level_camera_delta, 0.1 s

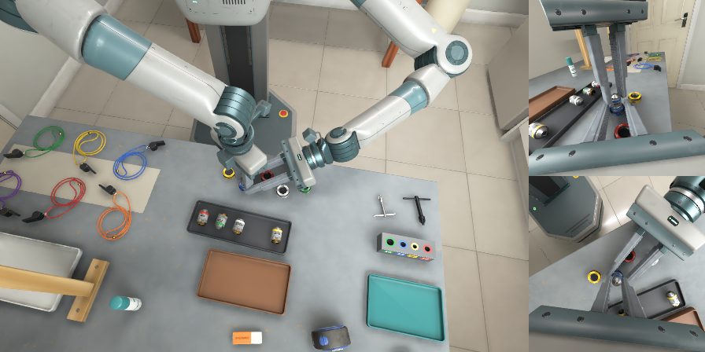R -59 655 314, 0 100 -1, 68 -1 -73, 23. L -52 687 316, -91 33 -25, -27 0 96, 34. Camera 703, -1 90 44, 100 1 0

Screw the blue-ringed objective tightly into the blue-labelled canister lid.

R500500500500500500513 L500500500500500500496
